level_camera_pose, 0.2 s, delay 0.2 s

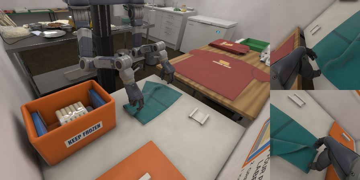R 22 529 547, -11 99 12, 67 17 -73, 63, tips 15 8 125, 23 86 126, 6 86 125, -10 40 66, -21 39 59. L 247 538 803, 2 100 -1, -67 2 75, 44, tips 15 -18 125, 24 -76 125, 6 -76 125, -10 -40 66, -21 -39 60. Base. Camera 597, 3 62 78, 100 -5 0
R506632387489599512567517427063t500500500i500500500m500500500r500500500l500500500 L562634451502600499433502575044t500500500i500500500m500500500r500500500l500500500 B500500500

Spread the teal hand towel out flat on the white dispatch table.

R507633386487598514566519428064t500499500i500501500 Lr500500499l501500500
